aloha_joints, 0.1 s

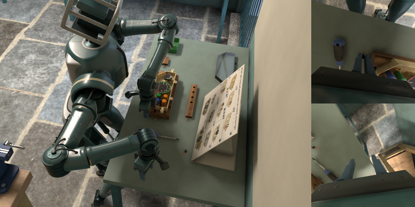R joints 82 107 -75 125 -84 95 -133, 268 -453 150, 0 0 -100, -47 -88 0, 49. L joints 105 -7 -110 111 -83 65 102, 254 -84 57, -1 0 -100, 20 98 -1, 9. Torso joints 381. Base. Camera 283 -1110 1256, 1 68 -74, 100 2 3
[1.835, -0.114, -1.912, 1.946, -1.443, 1.129, 1.785, 0.08, 1.438, 1.868, -1.310, 2.186, -1.460, 1.657, -2.323, 0.45, 0.381, 0.000, 0.000, 0.000]

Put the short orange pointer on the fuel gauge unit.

[1.869, -0.024, -1.855, 2.001, -1.400, 1.185, 1.485, 0.00, 1.438, 1.867, -1.309, 2.186, -1.460, 1.658, -2.322, 0.45, 0.381, 0.000, 0.000, 0.000]
